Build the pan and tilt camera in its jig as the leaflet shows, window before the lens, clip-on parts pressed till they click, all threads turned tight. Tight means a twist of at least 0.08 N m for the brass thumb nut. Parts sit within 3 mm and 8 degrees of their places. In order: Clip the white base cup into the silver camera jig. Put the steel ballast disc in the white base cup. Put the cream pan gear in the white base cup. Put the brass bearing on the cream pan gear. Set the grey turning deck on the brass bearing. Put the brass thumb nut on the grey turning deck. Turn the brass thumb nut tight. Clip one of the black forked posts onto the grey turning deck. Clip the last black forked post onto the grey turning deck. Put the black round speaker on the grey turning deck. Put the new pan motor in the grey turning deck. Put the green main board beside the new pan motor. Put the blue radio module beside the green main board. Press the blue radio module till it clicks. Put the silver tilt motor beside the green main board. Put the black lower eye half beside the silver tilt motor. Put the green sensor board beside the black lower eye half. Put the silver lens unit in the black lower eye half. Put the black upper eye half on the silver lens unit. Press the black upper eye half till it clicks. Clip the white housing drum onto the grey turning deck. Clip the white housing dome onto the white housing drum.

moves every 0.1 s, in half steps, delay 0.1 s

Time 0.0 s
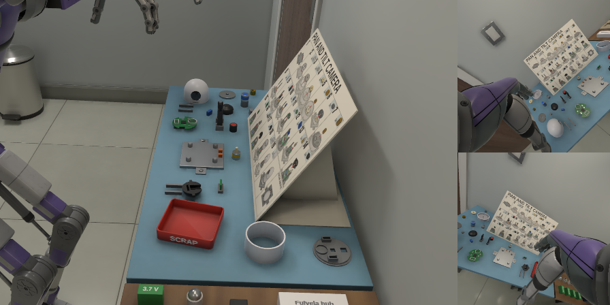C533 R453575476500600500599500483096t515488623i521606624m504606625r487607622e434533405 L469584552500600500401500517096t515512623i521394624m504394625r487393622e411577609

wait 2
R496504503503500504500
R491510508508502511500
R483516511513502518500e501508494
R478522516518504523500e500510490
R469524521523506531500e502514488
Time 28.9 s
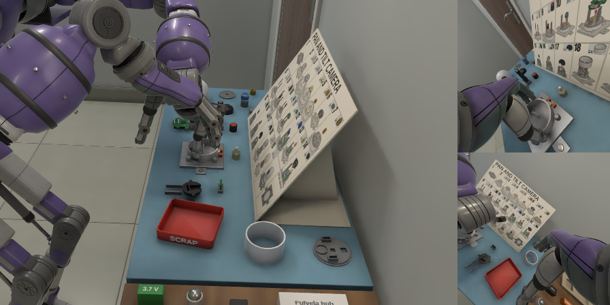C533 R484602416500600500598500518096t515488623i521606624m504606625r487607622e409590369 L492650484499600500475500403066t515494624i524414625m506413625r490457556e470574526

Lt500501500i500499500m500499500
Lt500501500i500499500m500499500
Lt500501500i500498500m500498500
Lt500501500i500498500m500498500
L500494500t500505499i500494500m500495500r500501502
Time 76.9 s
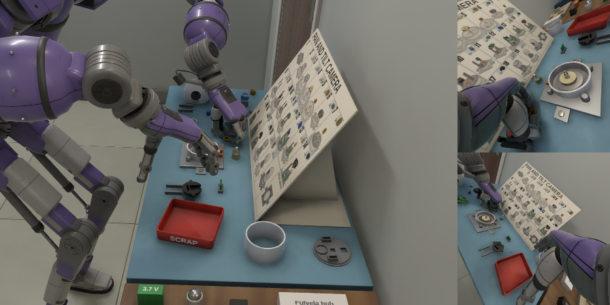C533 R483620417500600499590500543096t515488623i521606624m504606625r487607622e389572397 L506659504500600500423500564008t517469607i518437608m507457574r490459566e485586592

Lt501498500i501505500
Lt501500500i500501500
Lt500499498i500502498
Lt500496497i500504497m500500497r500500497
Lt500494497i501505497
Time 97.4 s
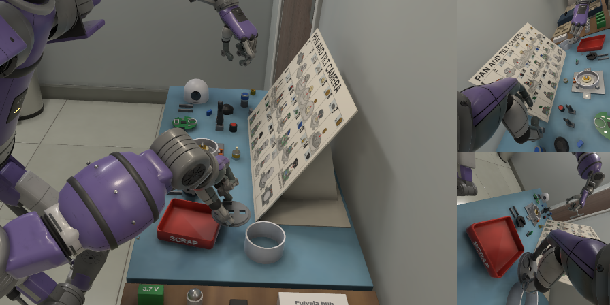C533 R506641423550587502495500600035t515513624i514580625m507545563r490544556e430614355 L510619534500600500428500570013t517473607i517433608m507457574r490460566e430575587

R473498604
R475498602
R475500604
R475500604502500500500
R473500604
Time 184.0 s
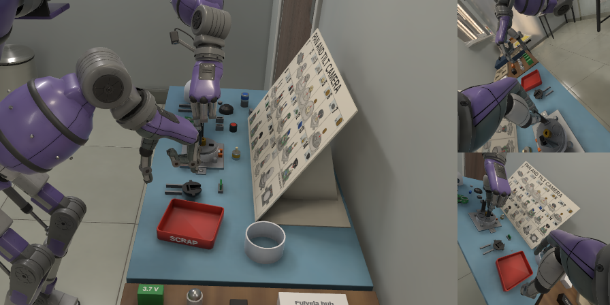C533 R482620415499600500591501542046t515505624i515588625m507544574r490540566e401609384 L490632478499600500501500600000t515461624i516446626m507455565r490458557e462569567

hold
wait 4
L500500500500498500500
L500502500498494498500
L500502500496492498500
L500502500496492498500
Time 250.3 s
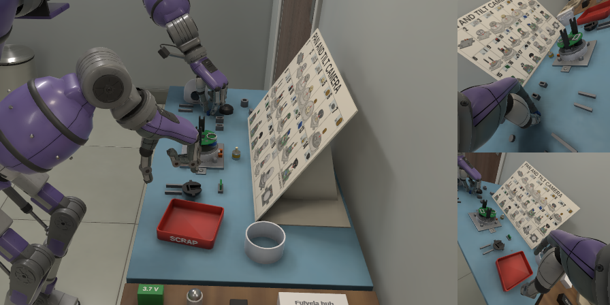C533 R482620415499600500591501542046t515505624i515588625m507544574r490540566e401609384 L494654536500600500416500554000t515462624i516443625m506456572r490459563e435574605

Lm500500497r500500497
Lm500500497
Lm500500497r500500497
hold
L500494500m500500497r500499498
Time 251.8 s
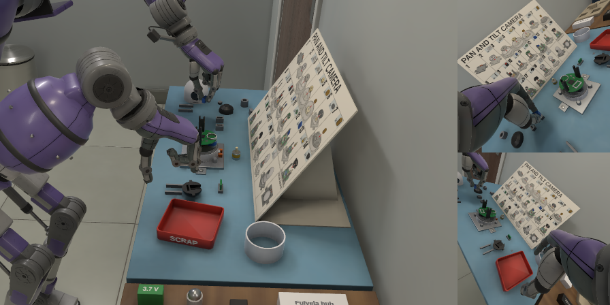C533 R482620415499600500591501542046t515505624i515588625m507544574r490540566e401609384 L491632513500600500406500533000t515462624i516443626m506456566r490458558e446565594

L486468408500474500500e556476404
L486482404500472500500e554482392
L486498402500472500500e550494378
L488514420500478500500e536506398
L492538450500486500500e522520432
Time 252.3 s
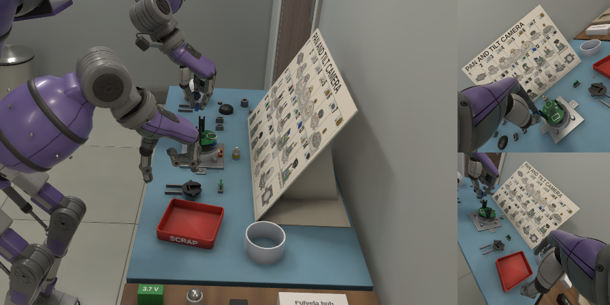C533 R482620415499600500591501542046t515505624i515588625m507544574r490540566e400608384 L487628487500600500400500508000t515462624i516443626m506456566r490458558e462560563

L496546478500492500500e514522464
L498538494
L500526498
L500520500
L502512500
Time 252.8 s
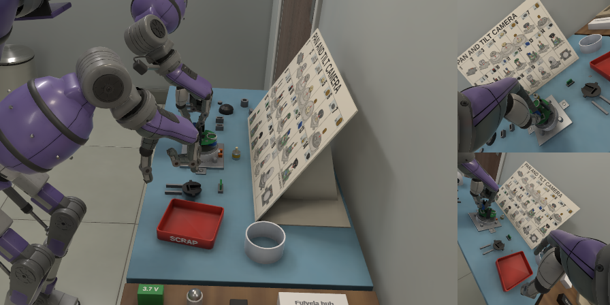C533 R482620416499600500591501542046t515505624i515588625m507544574r490540566e401609384 L487637485500600500400500504000t515462624i516443626m506456566r490458558e464565558

hold
hold
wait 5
L498500500500500498500
L498502500502500494500
L498504500502500492500
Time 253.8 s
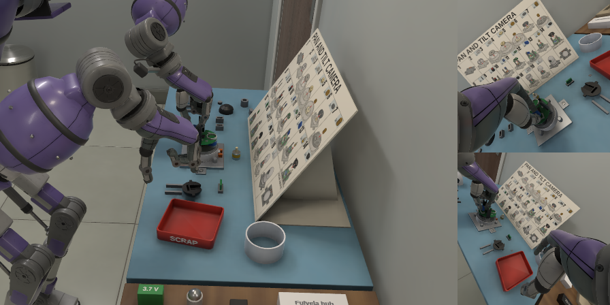C533 R482620415499600500591501542046t515505624i515588625m507544574r490540566e401609384 L487637485500600500400500504000t515462624i516443626m506456566r490458558e464566558

L498506498502500490500
L498508500502500492500
L498510500
L500510500
L500510500
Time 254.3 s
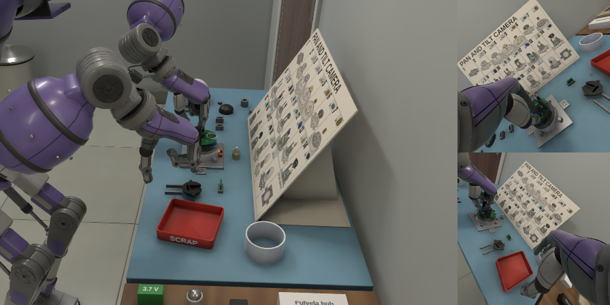C533 R482620415499600500591501542046t515505624i515588625m507544574r490540566e401609384 L486639485507600502400507505000t515462624i516443626m506456566r490458558e464567556

L500508500
hold
hold
L500500500t501495499i501506498m500500499r500499499
Lt500498499i500502499r500500499
L500498500t500501500i500499500m500500501r500501500
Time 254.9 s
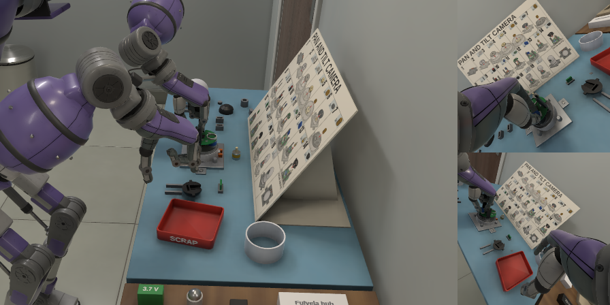C533 R482620416499600500591501542046t515505624i515588625m507544574r490540566e401609384 L486640485507600502400507505000t515462624i516443626m506456565r490458557e464568556

Lt500501500i500499500m500500501r500501501
L500494500t500502500i500498500
L502486500t500502500i499498500
L508478500500498502500t500505500i499495500r500500501
L514474502500498504500t500510500i499490500m500501503r500501504
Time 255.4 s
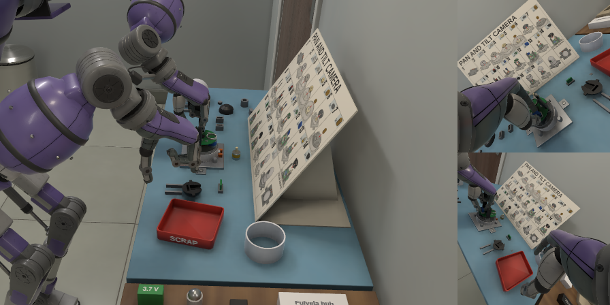C533 R482620415499600500591501542046t515505624i515588625m507544574r490540566e401609384 L487639484507600502400507505001t515464624i516441626m507456566r490459558e464567556

L526482504498500508500t500510500m500502504r500501506e496484512
L534492504498500508500m500501504r500501505
L528502502498500508500m500501503r500500504
L518508500m500500502
L508510500m500500502
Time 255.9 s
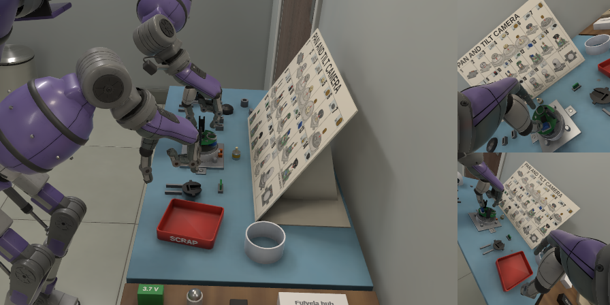C533 R482620416499600500591501542046t515505624i515588625m507544574r490540566e401609384 L492635485501600501400501504016t514475624i515431626m507458571r490460565e464564558

L502510502
L500508500m500499502
L500510500
L500512502t501500500
L500516502
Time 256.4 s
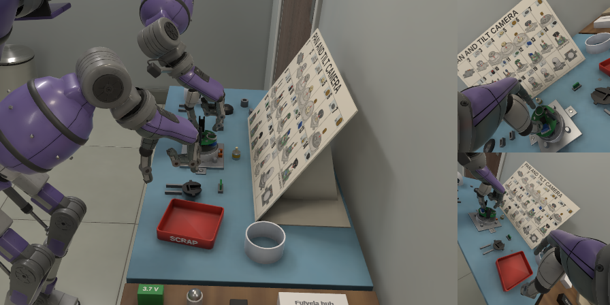C533 R481620416499600500591501542046t515505624i515588625m507544574r490540566e401609384 L493637485500600500400500504017t514476624i515431626m507457573r490460566e464566558

L500520502
L498522502
L498522504
hold
L500514502t501501501
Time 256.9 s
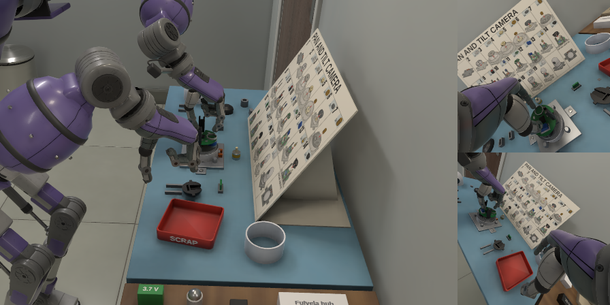C533 R481620416500600500591501542046t515505624i515588625m507544574r490540566e401609384 L493637485500600500400500504016t515475624i515431626m507457574r490460566e464566559

L500508502
L502502500
L500496500t501501501
hold
L500498500
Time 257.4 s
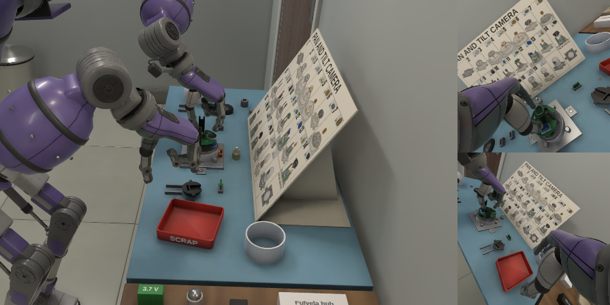C533 R482620415499600500591501542046t515505624i515588625m507544574r490540566e401609384 L493637485500600500400500504017t516476625i515431626m507457574r490460566e464566559

L500500500500500500500t499500500
Lt499499499
Lt499498499i500502500
L500494500
L500488500t500499500
L502474500e498476502
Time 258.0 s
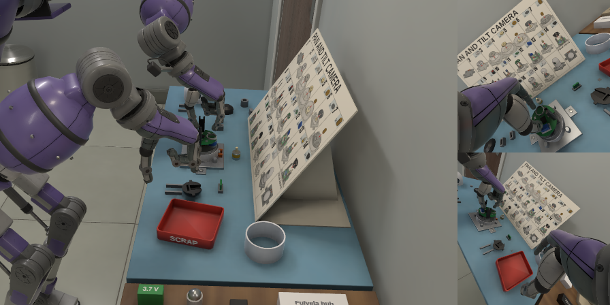C533 R482620415499600500591501542046t515505624i515588625m507544574r490540566e401609384 L493636485500600500400500504015t515475624i515432626m507457574r490460566e464566559

L500462500
L500462500
L500470500
L500484500
hold
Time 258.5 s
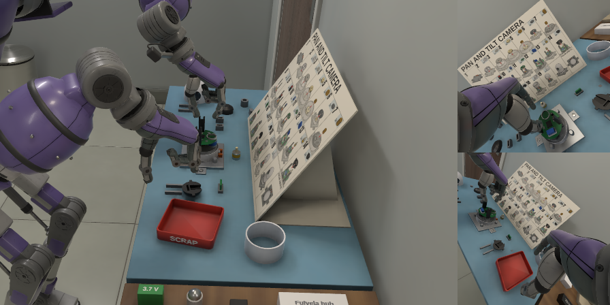C533 R482620416499600500591501542046t515505624i515588625m507544574r490540566e401609384 L493628485500600500400500504015t515474624i515432626m507457574r490460566e463561560

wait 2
L504494498500504500500t500504500i500496500
L508490498500508500500
L516490500500514500500t500503500i500497500
L522496500500522500500
L530498498500528500500
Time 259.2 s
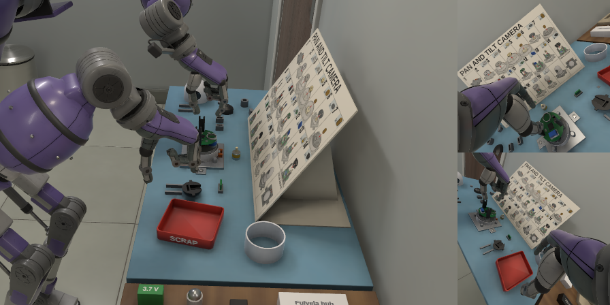C533 R482620415499600500591501542046t515505624i515588625m507544574r490540566e401609384 L495627485500600501400500509020t515478624i515429626m507457574r490460566e462560561

L532500498500532500500
L534502498498534500500
L534504498498534500500e496504516
L534512498498534500500
L532520498500534500500
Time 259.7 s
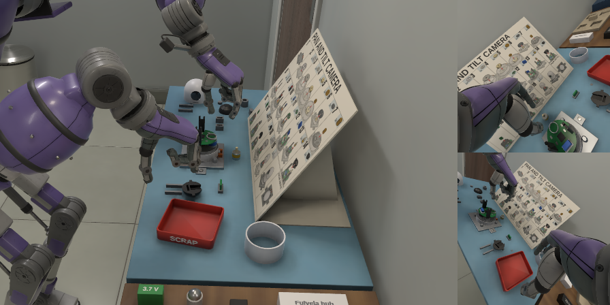C533 R482620416499600500591501542046t515505624i515588625m507544574r490540566e401609384 L503627485500600500407499537020t515478624i515429626m507457574r490460566e461562565

L534534500500534500500
L534542498498532498500
L526552500498526498500
L516554498500518500500
L508544498e504516490
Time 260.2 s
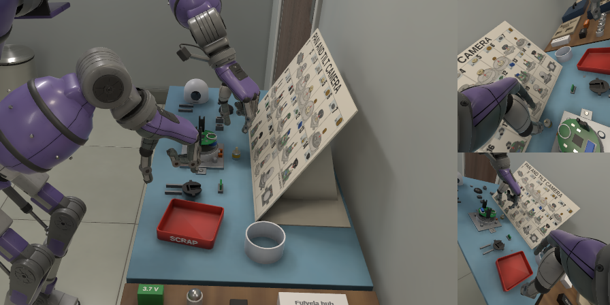C533 R482620416499600500591501542046t515505624i515588625m507544574r490540566e400609384 L511636484500600500421500561020t515478624i515429626m507457574r490460566e462568566

L502532500e502514496
L500520500e500510500
L498514500e500508500
hold
L500504500
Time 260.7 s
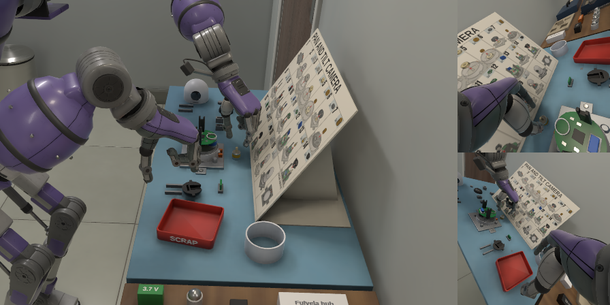C533 R482620416499600500591501542046t515505624i515588625m507544574r490540566e401609384 L512644484500600500423500564020t515478624i515429626m507457574r490460566e463572564

hold
hold
hold
L500510500
L500522500
L500532500
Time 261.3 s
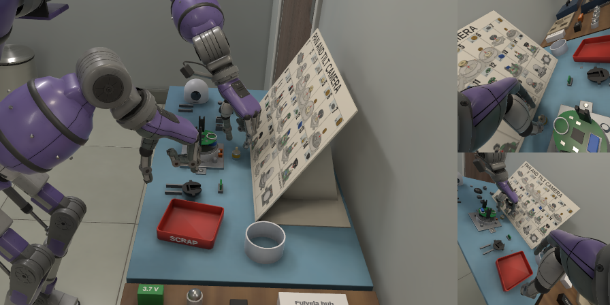C533 R482620415499600500591501542046t515505624i515588625m507544574r490540566e401609384 L512645484500600500423500564020t515478624i515429626m507457574r490460566e463573564

L500534500
L500528500
L500522500
L500514502
L500510502
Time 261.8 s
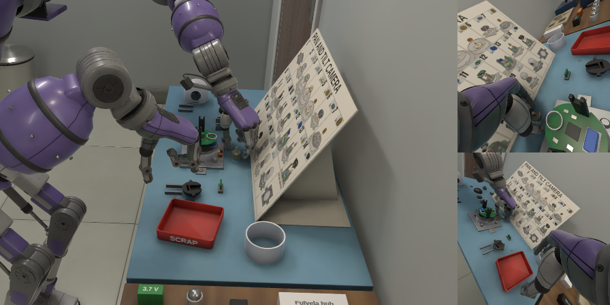C533 R482620415499600500591501542046t515505624i515588625m507544574r490540566e401609384 L512652484500600500423500564020t515478624i515429626m507457574r490460566e463577563

hold
hold
hold
Lt500494500i500506500
hold
Lt500494500i500506500
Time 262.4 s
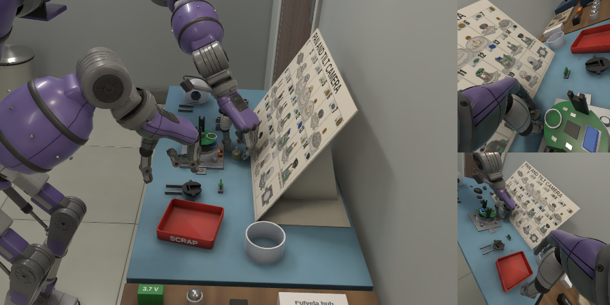C533 R482620415499600500591501542046t515505624i515588625m507544574r490540566e401609384 L512653484500600500423500564016t515475624i515431626m507457574r490460566e463578563

Lt500495500i500506500
Lt500496500i500506500
Lt500496500i501507500
Lt501498499i501504499
Lt501493498i502508497m500500499r500500499
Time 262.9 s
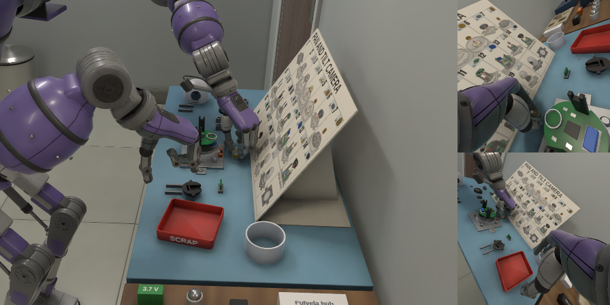C533 R482620415499600500591501542046t515505624i515588625m507544574r490540566e401609384 L512653484500600500423500564007t515470625i515438627m507457574r490460566e463578563

Lt501488496i502512495m500500497r500500497
Lt501486496i502512496
Li501512496m500500497r500500497
Lm500500497r500500497
Lm500500497
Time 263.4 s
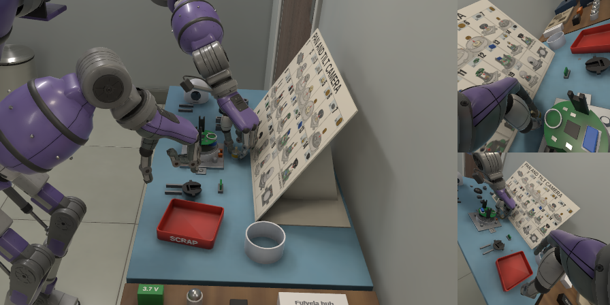C533 R482620415499600500591501542046t515505624i515588625m507544574r490540566e401609384 L512653484500600500423500564006t515469624i516439625m507457570r490460562e463578563

Lm500500497r500500497
hold
L500494500m500500497r500499497
L500480500
L500458500m500500497r500499498e500472504
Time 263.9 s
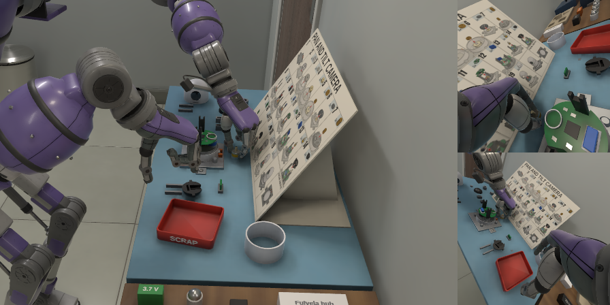C533 R482620415499600500591501542046t515505624i515588625m507544574r490540566e401609384 L512652484500600500423500564006t515469624i515439625m507456565r490459557e463577563

L500436500e498458508
L494422498498494500500e496452510
L484418498498482500500m499499499r500499499
L476432500500472500500
L470450500500466500500
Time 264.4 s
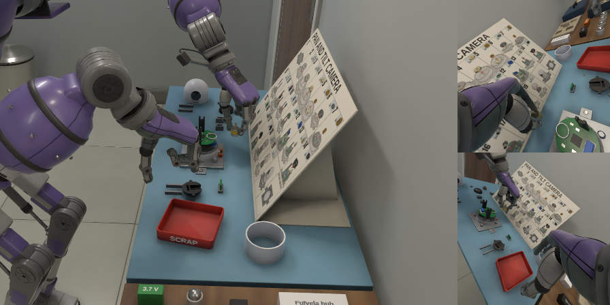C533 R482620415499600500591501542046t515505624i515588625m507544574r490540566e401609384 L509634484500600499417501555007t515469624i515439625m506456563r490458556e462567566

L466462500500462500500
L466470500500460500500
L464476498502460500500e502476480
L464486498502460500500e504480474
L470504498500466500500e506494472
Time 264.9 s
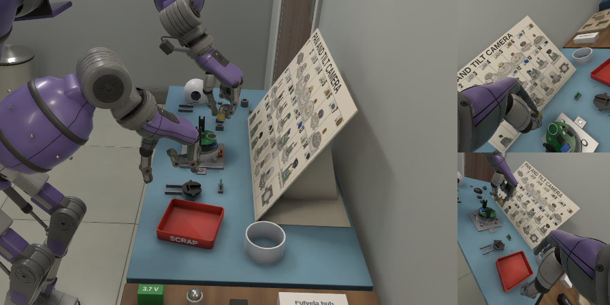C533 R482620416499600500591501542046t515505624i515588625m507544574r490540566e401609384 L501627484501600499404501526007t515469624i515439625m506455563r490457556e462562564

L478528498500476500500e508512476
L486542500500486502500e506518482
L494542500
L500530500500498500500
L500520500
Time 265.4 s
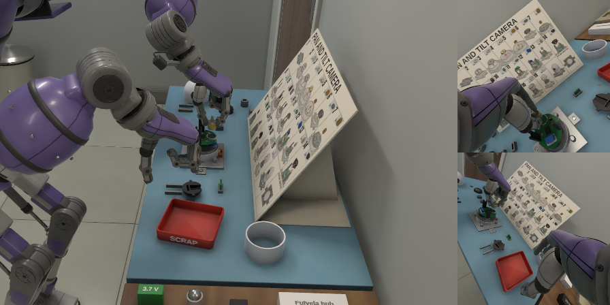C533 R482620416499600500591501542046t515505624i515588625m507544574r490540566e401609384 L497634484501600499401501510007t515469624i515439625m506455563r490457556e463565559

L500512500
L500506500
hold
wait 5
L500502500502500500500
L500506498506500500500
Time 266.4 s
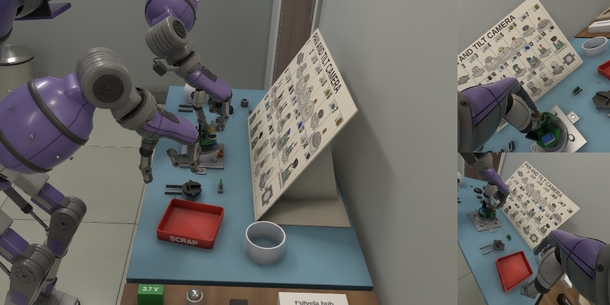C533 R482620415499600500591501542046t515505624i515588625m507544574r490540566e401609384 L497636484501600499401501510007t515469624i515439625m506455563r490457556e464566559

L500508498506500500500
L500508498
L500508500
L500510500
L500510500
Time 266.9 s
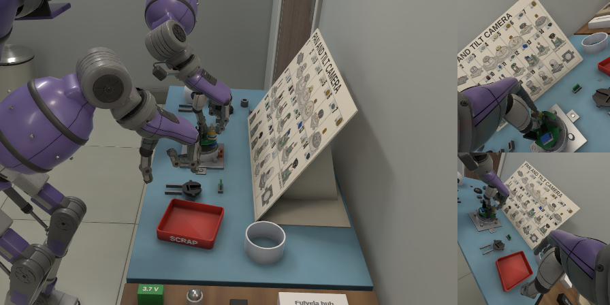C533 R482620415499600500591501542046t515505624i515588625m507544574r490540566e401609384 L497638484501600502401500510007t515469624i515439625m506455563r490457556e464567557

L500508500
L500506500
hold
hold
R500502502500504500500t500503500i500497500 L500500500t500490497i501509497
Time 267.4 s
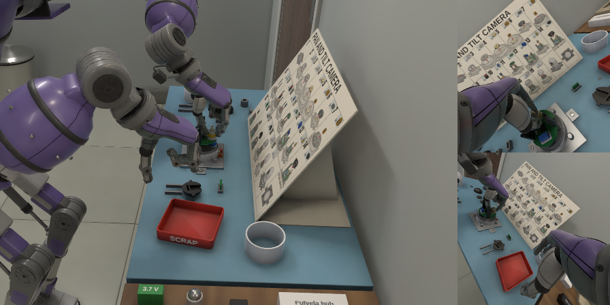C533 R482620416499600500591501542046t515505624i515588625m507544574r490540566e401609384 L497640484501600502401501510007t515469624i515439625m506455563r490457556e464568557

R502504504500510500500t500505500i500495500 Lt500497499i500503499
R502506508500518500500i500495500 Lt500501500i500499500
R502508512500526500500t501500500i500499500 L500498500t500501500i500499500
R502510514500534500500t500506500i500494500m500500499 L500492500t500502500i500499500
R504512516500538500500t500501500i500499500m499500500 L500482500t500502500i500498500
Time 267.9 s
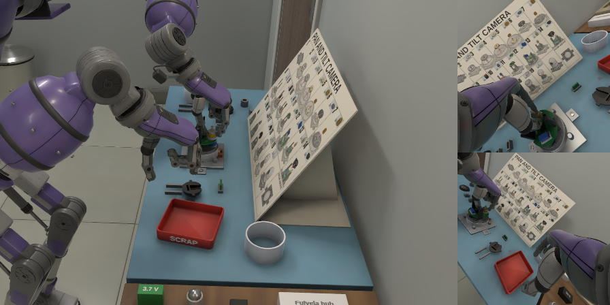C533 R482621418499600500597501525038t515510624i515583625m507544574r490540566e401611385 L497639484501600502401500510010t515471624i515437626m506455563r490457556e464568557

R504512518500540500500t500505500i500495500 L500462500t501503500i500497500
R504514518500540500500t500499500i500502500m500500501e508508508 L500446504t500502500i499496500m500500502r500501502e494464508
R504512516500538500500e516514518 L496438520500506500500i500497500m500500504r500501505
R504512516498540500500 L490440542500512502500m500501504r500501505
R504512520498540500500 L484460570500520502500m500501507r500501506
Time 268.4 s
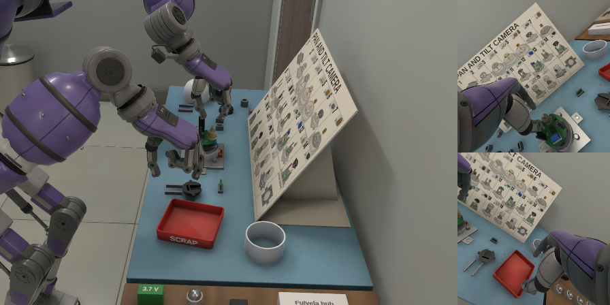C533 R483625422499600500599501490037t515511624i515582625m506544575r490540566e405614389 L496626488501600502401500514014t515473624i515433626m506456566r490459560e461560564

R504512518498538500500 L480480592500526502500m500500505r500501505
R504512518500538500500 L476492602500530500500m500499504r500501504e442502622
R504512518500540500500 L476492604500530502500m500500502e430506620
R504512516500538500500 L476492600500528502500m500500502r500500501e422514612
R504512516498540500500 L476494602498528502500m500500502e412520604
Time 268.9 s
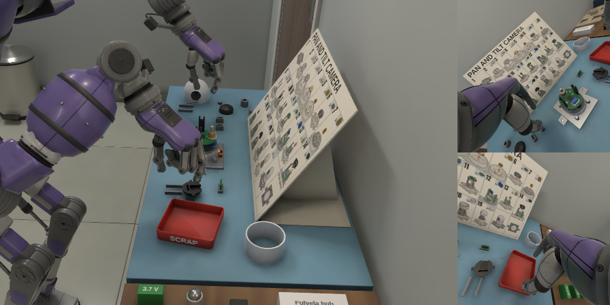C533 R484628426500600500590501456037t515511624i515582625m506544575r490540566e411618397 L490623513501600502408500538014t515474624i516432626m506457572r490460565e446561593

R504512518498540500500 L478492600498528502500m500500502
R504514520500538500500e530486514 L478494600500530502500
R504512518500538500500e532440480 L478492600500530502500
R504512514500538502500e538410466 L476494600500528502500
R502512514500540502500e542404474 L478494590500526500500
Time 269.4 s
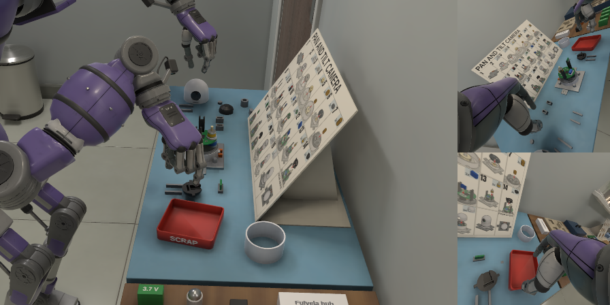C533 R485631431500600500569500428037t515511624i515582625m506544575r490540566e420609397 L484621539500600500420500561014t515474624i516432626m506457574r490460566e420568614

R502512516500540500500e540416490 L484496572500522500500
R504512516500540500500e542420504 L490496554502516502500
R504512516502540500500e540430514 L492498538502512502500
R504512516502540500500e538442522 L496498520
R504512516500540500500e536452528
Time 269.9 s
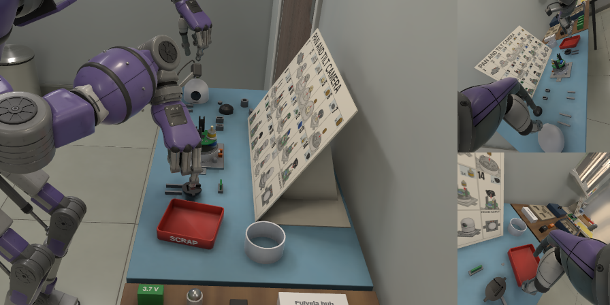C533 R486634435500600500543500410037t515511624i515582625m506544575r490540566e428593397 L481620551500600500429500570014t515474624i516432626m506457574r490460566e410573618

R504512516500538500500e534460532 L500500500
R504510516500538500500e532466536
R504510518500538500500e530472538
R504512518500538500500e526476536
R504512518500538500500e524484538
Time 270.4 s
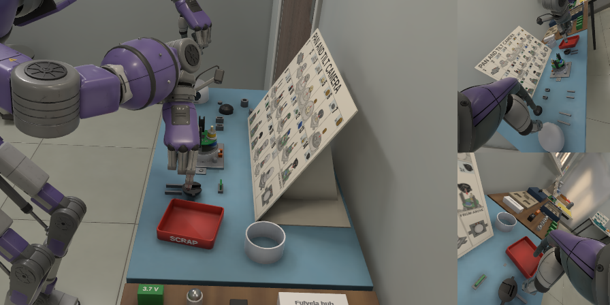C533 R487637439500600500509500400037t515511624i515582625m506544575r490540566e437583406 L481620551500600501429500570014t515474624i516432626m506457574r490460566e409573618

R504512516500538500500e522490538
R504512516502538500500e520492536
R504514518502540500500e518496536
R504510518500540500500e516498536
R502512516500538500500e516498536
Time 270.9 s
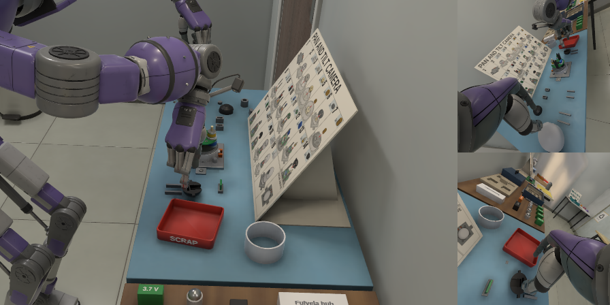C533 R488640443500600500474501404037t515511624i515582625m506544575r490540566e442580415 L481620551500600501429499570014t515474624i516432626m506457574r490460566e409573618

R504514516500538500500e516494538
R504514516500538500500e514490536
R502514514500534500500e512488532
R502512512500526500500e510490528
R502512508500518500500e506496520
